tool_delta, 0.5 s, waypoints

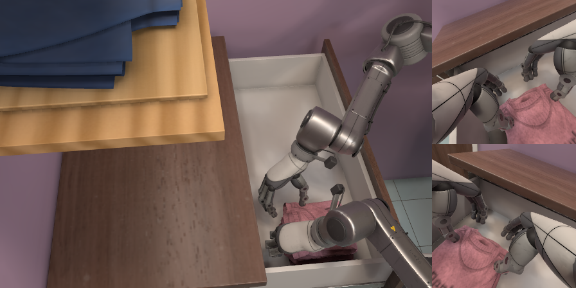R 192 1072 675, 22 94 -26, -97 18 -19, 59, tips 12 13 134, 25 88 135, 6 89 135, -11 90 131. L 199 1072 578, 17 94 29, 98 -18 1, 59, tips 12 -13 134, 25 -89 135, 7 -89 135, -12 -90 131. Base. Camera 1150, 1 77 63, 100 -1 0

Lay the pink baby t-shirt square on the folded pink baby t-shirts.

R504494488500500500493t501505500i500495500m500495500r500495500 L504505487500500500492t501494501i500505500m500505500r500505500 B500500500
